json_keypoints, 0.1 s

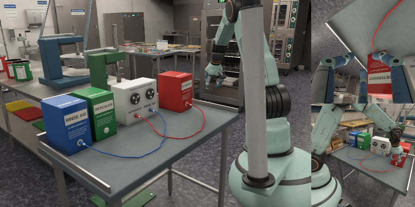R 425 -392 192, 28 -22 -93, 79 60 10, 50, tips 0 -33 147, 29 17 147, -28 17 147. Base. Camera -312 860 576, 65 -69 -32, -73 -68 -3
{"arm": {"points": [391.1, -365.8, 304.3, 397.4, -413.1, 188.8, 452.7, -371.2, 195.7], "thumb": [0.0, -32.8, 146.6], "index": [28.6, 16.6, 146.8], "middle": [-28.2, 16.5, 146.5]}, "base": [0.0, 0.0, 0.000]}

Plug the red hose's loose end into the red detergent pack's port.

{"done": true}
